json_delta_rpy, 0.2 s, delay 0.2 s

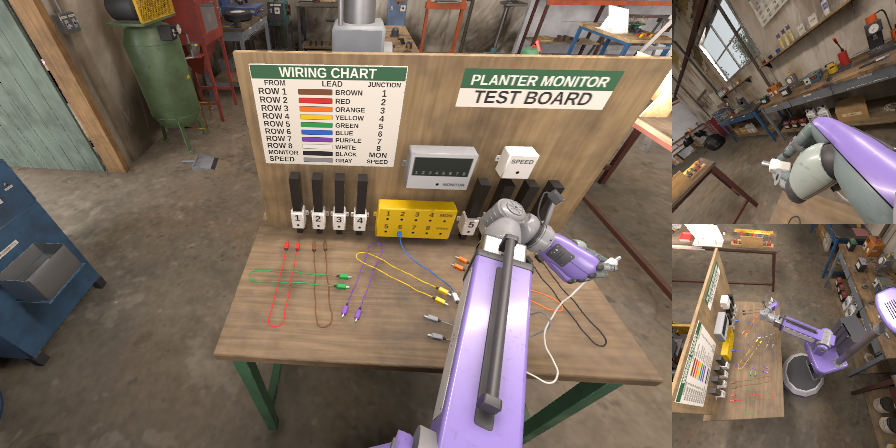R 342 -492 1193, -3 -93 -35, -100 4 -2, 0, tips 14 38 121, 17 61 122, 7 32 70, -8 28 64, -17 31 56. Base. Camera 37 154 1692, 73 -14 -67, -19 -98 0

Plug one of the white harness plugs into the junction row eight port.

{"arm": {"position": {"x": 3.0, "y": -8.3, "z": 52.9}, "rotation": {"roll": -6.1, "pitch": 0.3, "yaw": 0.2}}}
